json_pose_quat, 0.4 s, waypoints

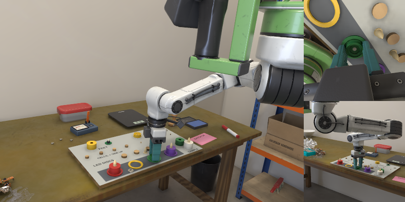R 708 -51 774, 0 0 -100, 77 -64 0, 33. Camera 247 626 1234, 56 -77 -29, -79 -60 7
{"arm": {"position": [0.708, -0.051, 0.774], "rotation": [0.001, 0.906, 0.424, 0.000], "gripper": 0.033}}

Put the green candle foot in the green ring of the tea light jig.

{"arm": {"position": [0.707, -0.051, 0.773], "rotation": [0.002, 0.906, 0.424, 0.000], "gripper": 0.048}}
